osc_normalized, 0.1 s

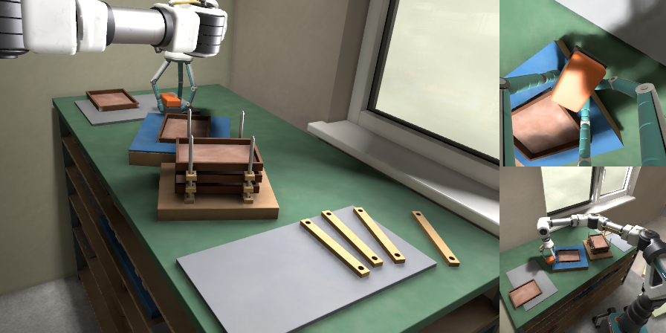R 633 -390 860, -11 4 -99, 49 -86 -9, 40, tips 0 -44 198, 14 12 196, -12 12 196. Base. Camera -606 -572 1290, 90 -4 -44, -1 -100 8

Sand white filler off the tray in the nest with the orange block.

[-0.002, -0.058, -0.005, 0.000, 0.000, 0.000, 0.72, 0.000, 0.000, 0.000, 0.000, 0.000, 0.000, 0.000, 0.000, 0.000, 0.000, 0.000, 0.000]
